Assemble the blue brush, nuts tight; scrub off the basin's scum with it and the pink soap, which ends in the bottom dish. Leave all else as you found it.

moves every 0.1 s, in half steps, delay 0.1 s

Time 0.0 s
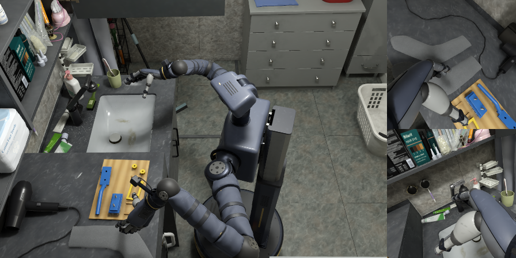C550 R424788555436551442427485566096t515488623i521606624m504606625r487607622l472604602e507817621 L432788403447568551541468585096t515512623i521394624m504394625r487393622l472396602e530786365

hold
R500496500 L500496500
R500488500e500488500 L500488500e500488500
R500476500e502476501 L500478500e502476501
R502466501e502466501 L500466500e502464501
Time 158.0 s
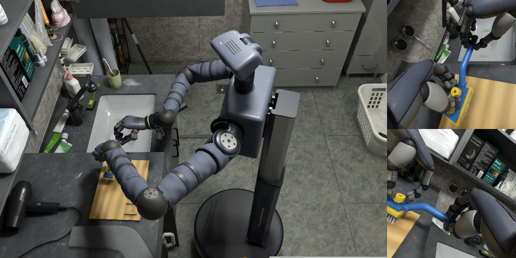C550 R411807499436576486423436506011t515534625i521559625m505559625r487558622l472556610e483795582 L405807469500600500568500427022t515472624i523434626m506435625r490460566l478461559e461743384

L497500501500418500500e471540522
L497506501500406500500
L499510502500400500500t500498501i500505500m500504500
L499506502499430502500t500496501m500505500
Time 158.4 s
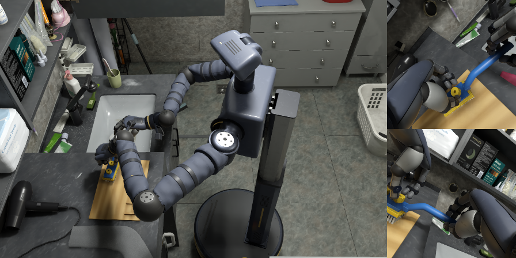C550 R410807499436576487423436506011t515534625i521559625m505559625r487558622l472556610e483794582 L404808469500600500598500480022t515472624i523434626m506435625r490460566l478461559e456749388

Lt500498500
L501502498498494499500t500494498i500502499m500501499
L501502498498504499500t501491497i500503498m500502498r500500497l501500497
L500502500499542497500
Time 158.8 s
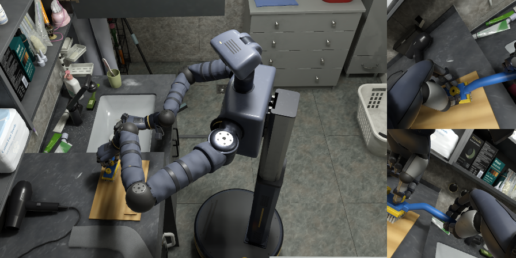C550 R410807499436576486423436506011t515534625i521559625m505559625r487558622l472556610e483794582 L404808469499600501599501511017t515470625i523439626m506438626r490460566l478461559e451749394

L500500500499584497500t501488496i499506498m500505497r500500497
L503498499500596500500t501484495i498508498m500507497r500500497l501499497e549502450
L503498499502588501500t501479492i498511496m500510496
L500498500504582501500t501479492r500500497
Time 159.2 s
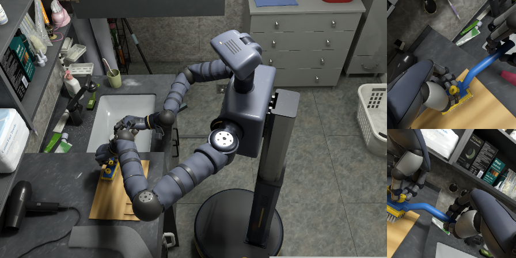C550 R410807499436576486423436506011t515534625i521559625m505559625r487558622l472556610e483794582 L404809469501600499593499464014t516468624i524439625m506438624r490460562l479461556e457750386

L497498501502580501500t501478492i498512496m499511496r500499497l500500498
L497498501502578501500t500479492i498511496l500500498
L500498500502576501500t500481493i498510497r500499497e494500506
L500498500501578503500t500482494i499508497m500510496l500499498
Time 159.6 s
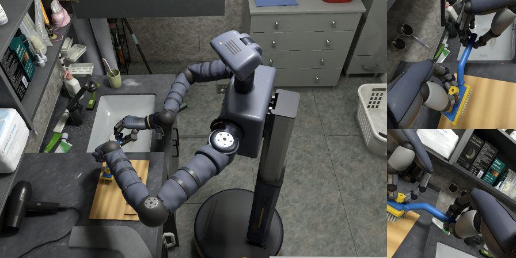C550 R410807499436576486423436506011t515534625i521559625m505559625r487558622l472556610e483795582 L404809469500600499558499418012t516467624i523441625m506439625r490459559l479460553e461751383

L500498500499582502500t500484494m500509496r500499498e473530522
Re500502500 L501498503500586500500t499485495i499507498e463544534
Rt502520493m500498499r500499500 L502500501501598498500t499486495i499506498m500508497r499499499l500499499
L501498503500610500500t499486496i499505498m501507497r499498499
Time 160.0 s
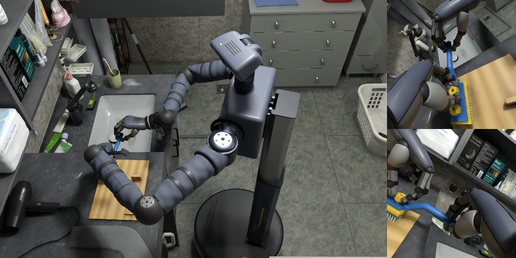C550 R410807499436576487423436506011t515534625i521559625m505559625r487557622l472556610e483795582 L404809469500600499502499400012t516467624i524441625m505439625r490458556l479459551e456756388

L501500503500616500500t499487496
L501498503500618500500e437492595
L501498503498618499500i499504499m500506498
L501498503497618501500t498487496e453488598
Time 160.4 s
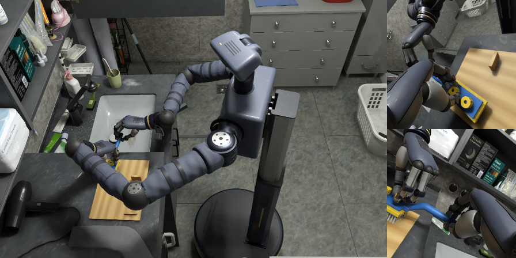C550 R410807499436576487423436506011t515534625i520559625m505559625r487558622l472556610e483795582 L404809468500600501428500430013t516468624i524441624m506439625r490457556l478458551e443759404

Re500496500 L503500503497618501500e464474591
L501498503497620501500e473448584
L502498501497620501500e484436569
L500498500497610501500e490450552
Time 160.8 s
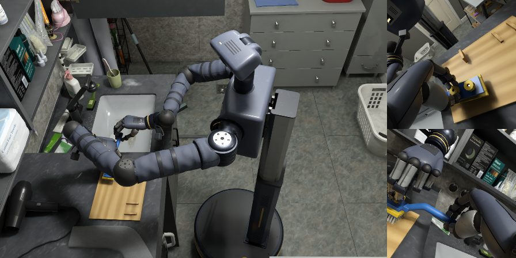C550 R410807499436576487423436506011t515534625i520559625m505560625r487558622l472556610e483794582 L404809469500600501400500509013t516468624i524440625m506439625r490457556l478458550e436753422

L500498500497570501500
Lt498489497
L499498497497506501500
Lt497490497m500506497
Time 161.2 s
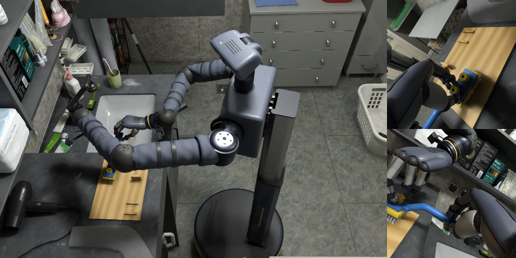C550 R411807499436576487423436506011t515534625i520559625m505560625r487558622l472556610e483794582 L404809469501600501418500558013t516468624i524440625m506439625r490457556l478458550e435747428

hold
Lt498493498i499504499m500504498
Lt499498500i500501500m500502500
Lt500501500i500499500m500499500
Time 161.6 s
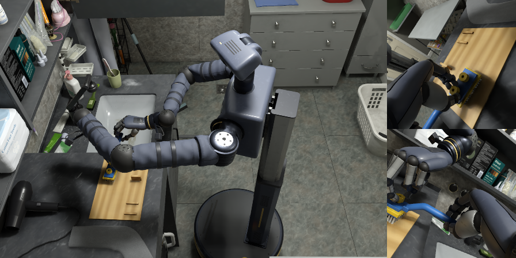C550 R410807499436576487423436506011t515534625i520559625m505560625r487558622l472556610e483794582 L404809469501600501419500558014t516468624i524440625m506438625r490457556l478458550e435746429

Lt500502500i500498500m500498500
L500500500t500503500i500497500m500497500
hold
Lt500501500
hold
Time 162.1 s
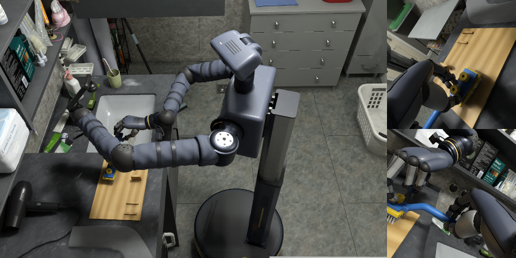C550 R410807499436576486423436506011t515534625i521559625m505560625r487558622l472556610e483794582 L404808469500600500419500559021t516471624i525436626m506435626r490457556l478458550e435746429

L501498498500492500500
Rt503519494r500497499 L501494498500452500500
L500490500500408500500e506508470
L500494500500388500500t500501500i499499500r500502504l500501503e512504453
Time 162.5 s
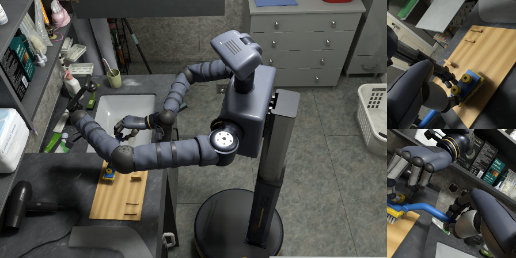C550 R411807499436576486423436506011t515534625i521559625m505560625r487558622l472556610e483794582 L404808469500600500407500538021t516471624i525436626m506435626r490457556l478458550e435747428

L501496498500384500500t499501500m500499500
L503498499500382500500r500502507l501502506e529504417
L503498499502382501500i500499500r500500504l501501503
L501500498502382501500r500500502l500500502e550498401
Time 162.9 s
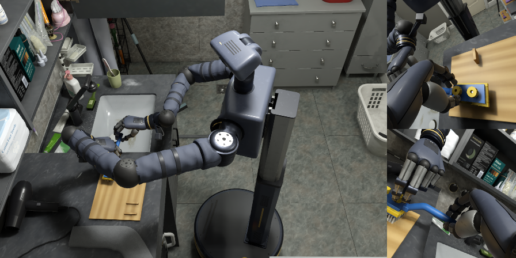C550 R410807499436576486423436505011t515534625i521559625m505560625r487558622l472556610e483795582 L404807469500600499411499455022t515472624i524435626m506434626r490459561l478460555e439748415

L500498500502382501500r500500502l500500502
L502498501502384501500e561492411
L502500501502386501500r500500502
L502500501502398501500r500500502l500500502
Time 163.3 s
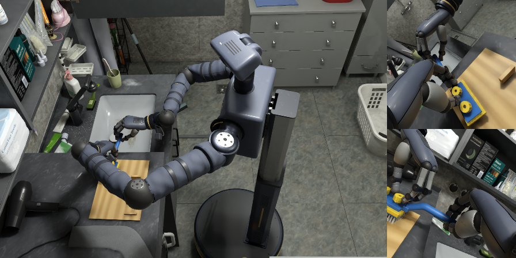C550 R410807499436576486423436505011t515534625i521559625m505560625r487558622l472556610e483794582 L404807469500600499476499403023t515472624i524434626m506434626r490459564l478461558e450747395

L501498503502412501500e546484455
L499498502502420501500l501500501
L501500503502424501500r500501501l501500501
L502500501502428501500
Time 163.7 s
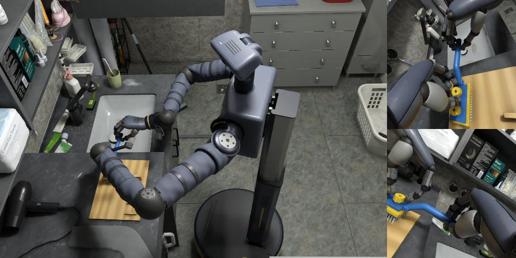C550 R410807499436576486423436505011t515534625i521559625m505560625r487558622l472556610e483794582 L404807469500600500540499408023t515472624i524434626m506434626r490459565l478461559e459744385

L502500501500432500500e507508492
L501500503500428500500e496530499
L499502502500422500500e488536504
L497500501500418500500e478532515
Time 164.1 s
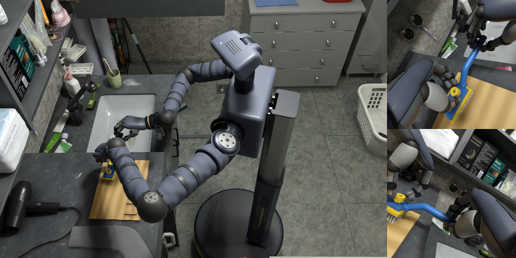C550 R411807499436576486423436505011t516534625i521559625m505560625r487558622l472556610e483794582 L405807469500600500580500441023t515472624i524434626m506434626r490460566l479461560e461746383

L498504499498408499500e460526535
L498508499498396499500t500498500i500503500m500503500
L499506502499424502500t500495500i500505500m500506500
L499504502497466501500i500505500
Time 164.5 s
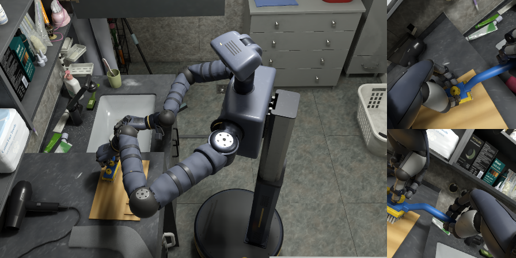C550 R410807499436576486423436505011t516534625i521559625m505560625r487558622l472556610e482795582 L404808469500600501600500504021t515471624i524436626m506435626r490460566l479461560e453751390

Lt500498499i500502499m500502499
Lt501490497i499504498m499505497r500500498l500500498
Lt501485495i499506497m499507496r500500497
L499500502500504500500t501489497i499505499m500505498l501500497
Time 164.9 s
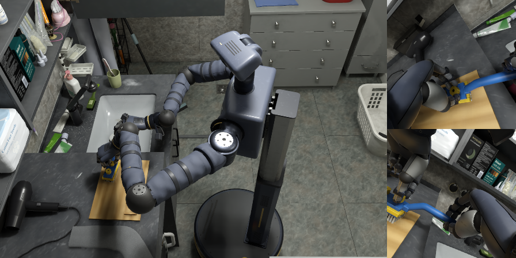C550 R410807499436576486423436505011t516534625i521559625m505560625r487558622l472556610e482795582 L404808469500600500599500511015t515468624i524439625m506438625r490460565l479461559e450751394

L501500503500538500500t501486495i499506498m500507497r500500497
L502500501501580498500r500500497l501499497
L503500499500596500500t501485495i499507498m500509497e551500446
L501500498502592501500t501483494i498508497m500510496r500500497l500500498
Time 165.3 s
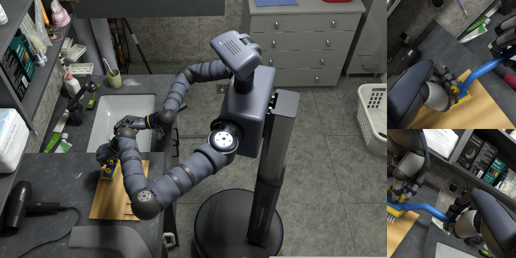C550 R410807499436576486423436506011t516534625i521559625m505559625r487557622l472556610e482795582 L404808469501600499597499474013t516467623i524440625m506438625r490460562l479460556e455752388

L500498500502586501500t501480493i498510497m500511495r500499497l500500498
L499498502502582501500l500500498
L499498502502578501500r500499497l500499498
L500498500502578501500t501481493i499508497m499509496l500499498
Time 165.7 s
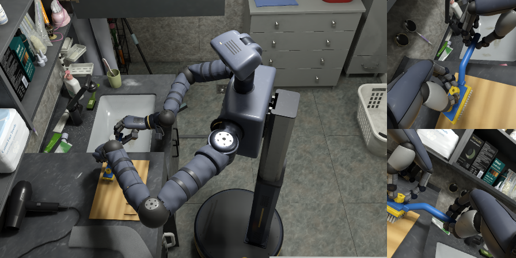C550 R410807499436576487423436506011t515534625i521559625m505559625r487557622l472556610e483794582 L404809469500600499563500422012t516467623i523441625m506439625r490459559l479460553e461752383

Rt501519493i500487495m499498499r501497499 L502498501500580500500t501483494i499507497r500499498e481496519
L502500501500582500500t500484495i499506498m500508497l500499499
L501498503500588500500t500485495r500499499
L501500503500600500500r499498499e449508554
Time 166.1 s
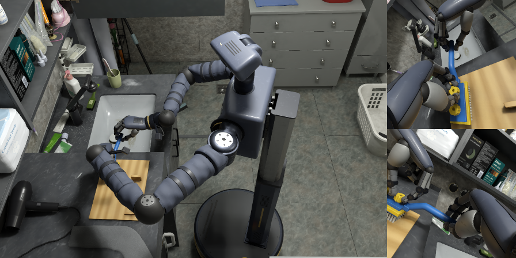C550 R410807499436576487423436506011t515534625i521559625m504559625r487557622l472556610e483795582 L404809469500600499510499400012t516467624i524441625m506439625r490458556l478459551e457753386

L501500503500612500500m500507497
L501498503500618500500t500486495i499505498
L503500503500618500500e439502595
L503500503498618499500t499487496
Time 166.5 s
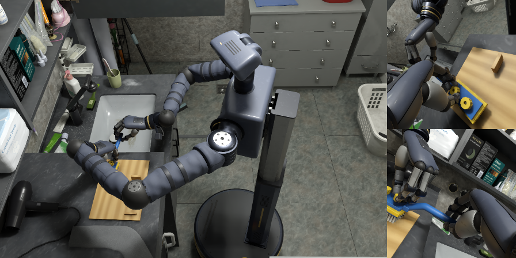C550 R410807499436576487423436506011t515534625i521559625m504559625r487557622l472556610e483794582 L404809469499600500434500425013t516468624i524441625m506439625r490457556l478458551e446755400

L503498503498618499500t499485495
L504500501498618499500t499484495i498506498e464488589
L502500501497618501500t499483495i498507498m500507497e474462580
L502498501497620501500e485448567
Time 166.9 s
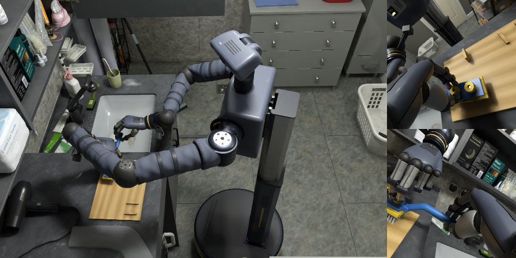C550 R410807499436576487423436506011t515533625i521559625m504559625r487558622l472556610e483794582 L404809469500600501400500500013t516467623i524440625m506439625r489457556l478458551e437754418

L502498501496608501500e492450552
L500498500496566501500t498485495
Lt498487496
Lt497488496i499507498
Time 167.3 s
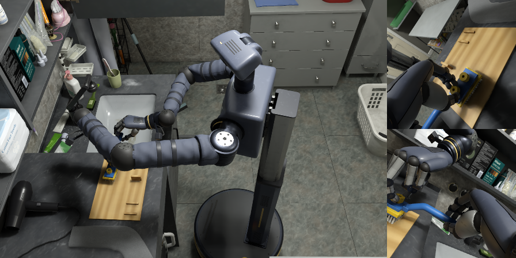C550 R411807499436575486423436506011t515533625i521559625m504559625r487558622l472556610e483794582 L404808469500600501418500558013t516466624i524439625m507438625r489457556l478458551e435745429

L501500498t497489496m499507497
Lt497490496i499506498
Li499505498
Lt498490497
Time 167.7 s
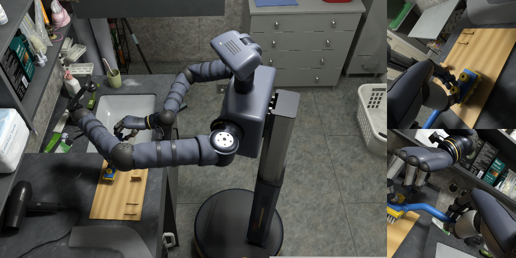C550 R410807499436576486423436506011t515533625i521559625m504559625r487558622l472556610e483794582 L404808469500600500418500558013t515467624i524440625m506438625r489457556l478458551e435745429

Lt498489497
Lt499488496i499506498
Lt499495499i499503500m500503499
Lt500501500i500499500m500499500
Lt500502500i500498500m500498500
Lt500502500i500498500m500498500
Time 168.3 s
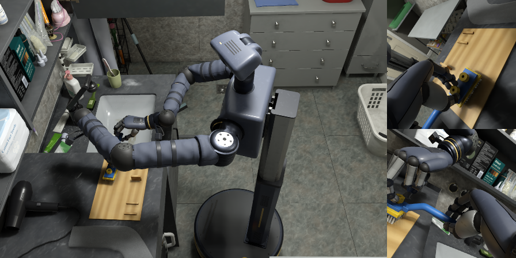C550 R410807499436576486423436506011t515533625i521559625m504559625r487558622l472556610e483794582 L404808469500600500418500558015t516468624i524439625m506437626r489457556l478458551e435745429

hold
Li500499500m500499500
L500496500500466500500e502498494
L500490500500420500500
L501490498500392500500e509508456
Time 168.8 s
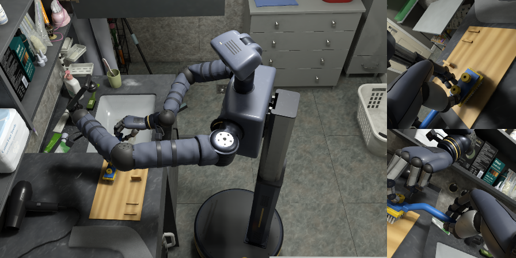C550 R411807499436576486423436506011t515533625i521559625m504559625r487558622l472556610e483795582 L404808469499600500410500543019t516469624i525436625m506435625r489457556l478458551e435745429

L501496498502384501500e516506438
L501498498502382501500t500501500i499499500m500499500r500502504l501502503
L501498498503382499500t500502500r500501503l500501503e533502412
L501500498503382499500m501499500r500502507l501502506
